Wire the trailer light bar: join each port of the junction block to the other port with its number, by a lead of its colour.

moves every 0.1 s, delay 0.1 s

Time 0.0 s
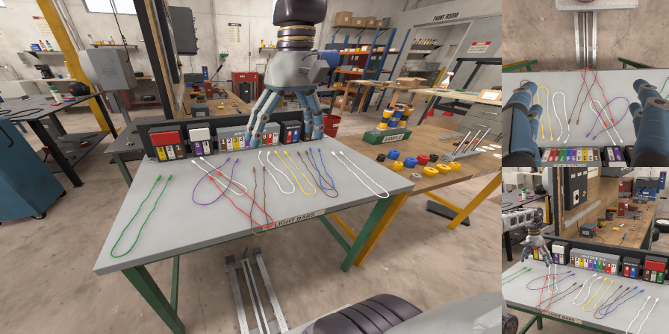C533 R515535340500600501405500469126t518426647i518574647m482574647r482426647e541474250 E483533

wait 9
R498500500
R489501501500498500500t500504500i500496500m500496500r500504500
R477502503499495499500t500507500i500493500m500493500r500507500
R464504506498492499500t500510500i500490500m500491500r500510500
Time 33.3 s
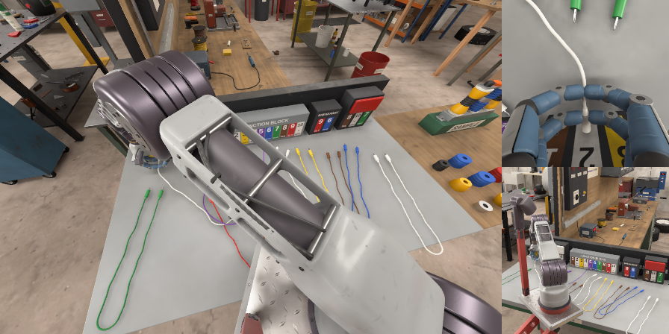C555 R402641356500600504402501482000t519493630i518505630m482510629r482489629e469537302 E516555

R498498509504500501500
R498499509504500501500
hold
R498498506
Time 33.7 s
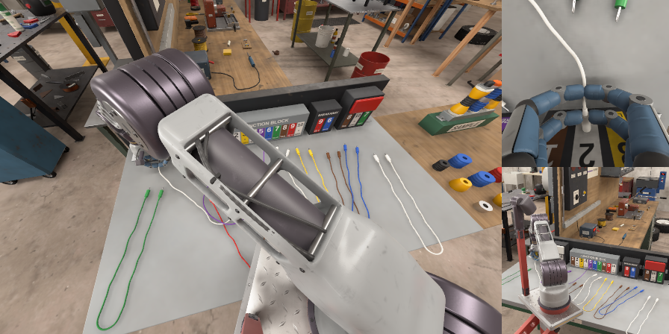C555 R401641357499600509402501482000t519493630i518505630m482510629r482489629e469536301 E516555

hold
hold
R499498503
R500498501
R500498499
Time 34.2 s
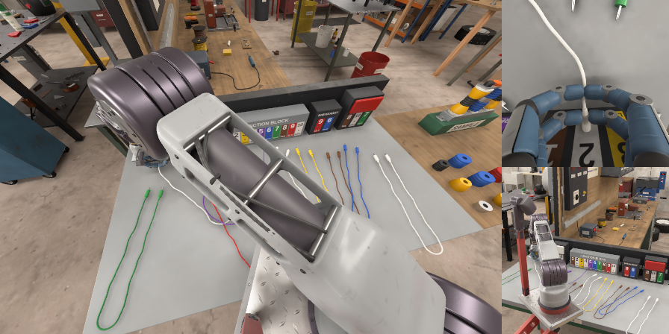C555 R401641357499600509402501482000t519493630i518505630m482510629r482489629e469535301 E516555

R500499498
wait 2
Rt499518486r500526481
R500499500t499512490i500481485m500481487r500519487
R500498500t500499497i500499496m500496496r500504497
R500497499t500489500i500512500m500507501r500493501
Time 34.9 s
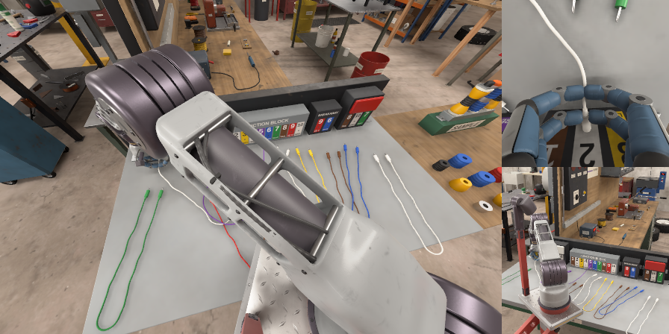C555 R402641356499600509402501482000t518493630i518505630m482511630r482489629e469535301 E516555

R500495498t500488501i500515501m500509501r500491501
R500492497t500489502i500514502m500509501r500491501
R501489496t500496501i500506501m500505501r500495501
R502486495m500501500r500499500
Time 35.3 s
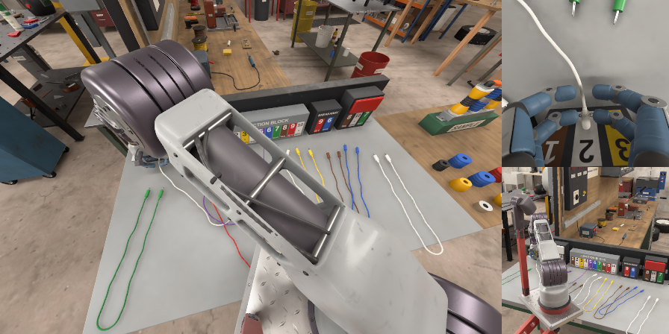C555 R402639356499600509402501482021t518481631i518518630m482518631r482481631e469534300 E516555

R505483493t500501500
R508481492
R514481491499498500500t500501500
R521484490499496499500
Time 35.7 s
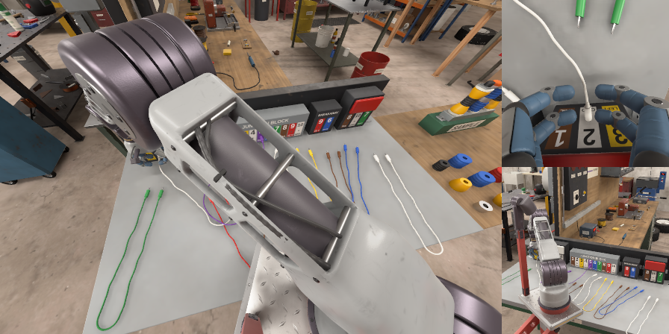C555 R404632353499600509402500482023t518480631i518520631m482520631r482480631e472524297 E516555

R530489492498494499500
R535494495498493500500
R541498501498492500500
R544499505498492499500
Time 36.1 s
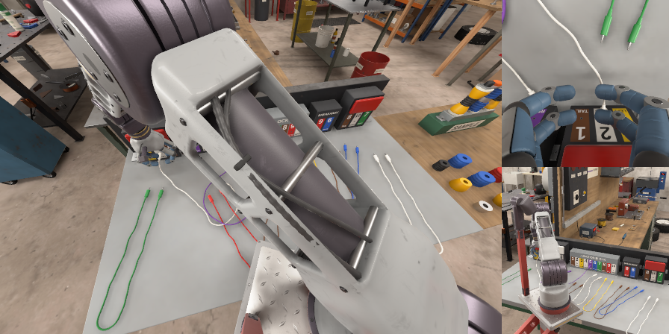C555 R416628350498600507404500473023t518481631i518520631m482520631r482480631e480513297 E516555

R547502510498492499500
R548506514497491499500
R543510516497492499500
R536514516498493499500
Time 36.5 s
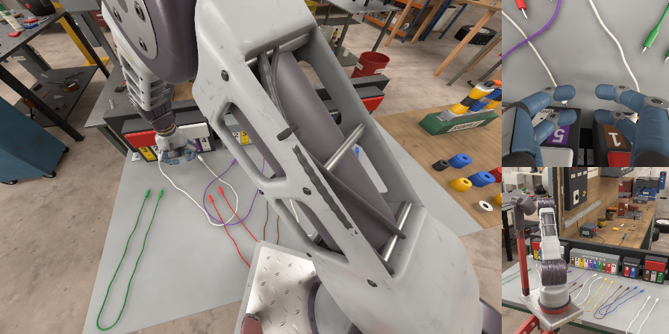C555 R435629355499600504408500461023t518481631i518520631m482520631r482480631e489509301 E516555

R527514513499494499500
R519512510499495499500
R509507505
R503502502
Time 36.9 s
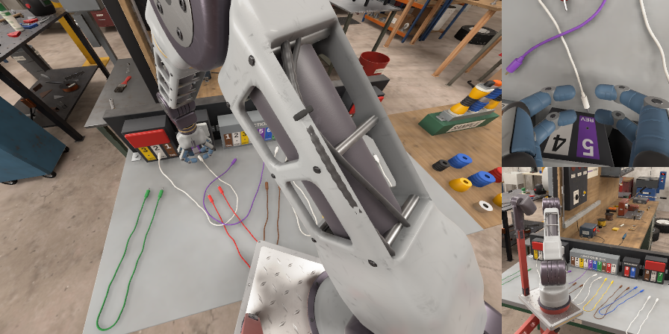C555 R445635360499600502411500454023t518481631i518520631m482520631r482480631e492510306 E516555

hold
hold
hold
R497509503
R495517506
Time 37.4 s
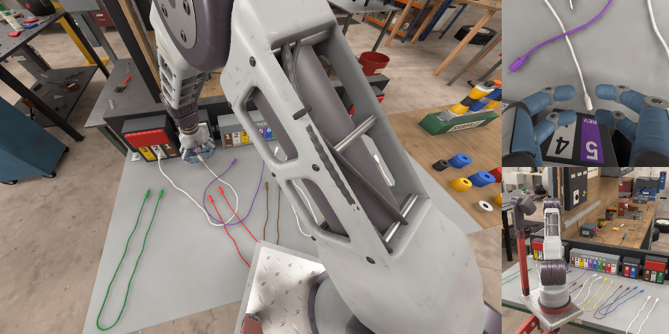C555 R445635360500600502411500454023t518481631i518520631m482520631r482480631e492511306 E516555

R494523507
R496522505500500501500
R497521503
R499518502
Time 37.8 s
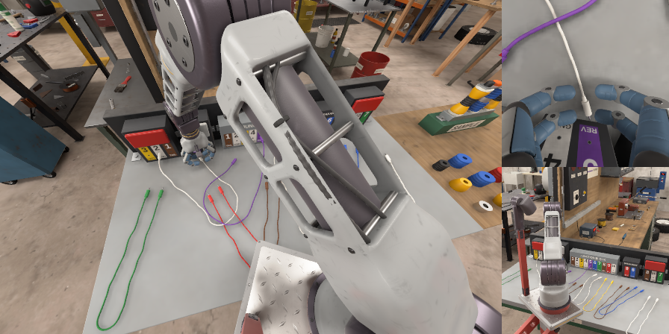C555 R443644362499600502411500454023t518481631i518520631m482520631r482480631e489518310 E516555

R499515501
R500513500
R500510500
R500507500
